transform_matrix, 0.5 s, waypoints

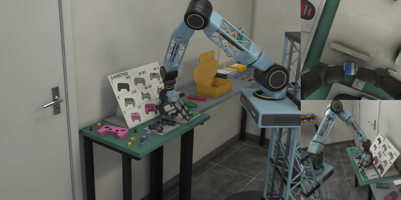R 548 -262 825, -4 -12 -99, -94 34 0, 17, tips 0 -21 158, 30 121 160, 0 19 160, -30 121 160. Camera 719 1862 1683, -3 -94 -34, -100 3 1
matrix: -0.342 -0.939 -0.042 0.548 -0.931 0.345 -0.118 -0.262 0.125 -0.001 -0.992 0.825; gripper: 0.017; thumb: 0.000 -0.021 0.158; index: 0.030 0.121 0.160; middle: 0.000 0.019 0.160; ring: -0.030 0.121 0.160

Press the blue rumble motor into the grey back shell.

matrix: -0.358 -0.933 -0.045 0.549 -0.925 0.361 -0.117 -0.255 0.125 0.000 -0.992 0.848; gripper: 0.001; thumb: 0.000 -0.020 0.156; index: 0.030 0.117 0.164; middle: 0.000 0.014 0.158; ring: -0.030 0.117 0.164
